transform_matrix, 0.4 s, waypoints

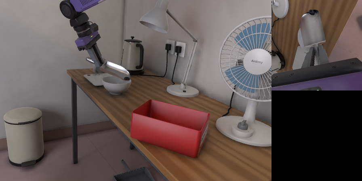R 204 598 157, 30 35 -89, -17 -90 -41, 16. Camera 595 -349 370, -21 93 -31, 97 24 7
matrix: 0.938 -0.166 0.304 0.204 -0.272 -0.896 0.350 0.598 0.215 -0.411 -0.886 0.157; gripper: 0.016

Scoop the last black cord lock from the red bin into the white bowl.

matrix: 0.986 0.064 0.153 0.156 -0.012 -0.895 0.447 0.627 0.165 -0.442 -0.882 0.154; gripper: 0.000
